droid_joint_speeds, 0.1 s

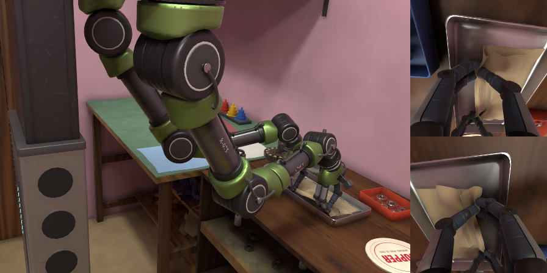R joints -16 27 76 -12 -62 -163, 686 -71 826, 3 0 -100, -100 -1 -3, 0, tips 0 -9 145, 12 3 146, -12 3 146. L joints -15 26 77 -12 -62 -162, 685 84 827, 4 0 -100, 100 3 4, 0, tips 0 7 146, 12 -7 147, -12 -10 147. Torso joints 586. Base. Camera -206 -837 1445, 46 82 -35, 88 -47 6

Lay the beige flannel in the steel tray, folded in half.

[0.00, 0.00, 0.00, 0.00, 0.00, 0.00, 1.00, 0.000, -0.040, 0.030, 0.000, 0.000, 0.000, 0.000, 0.000, 0.000, 0.00, 0.00, 0.00, 0.00, 0.00, 0.00, 1.00, 0.000, 0.000, 0.000, 0.000, 0.000, 0.000, 0.000, 0.000, 0.000, 0.000, 0.000, 0.000, 0.00]
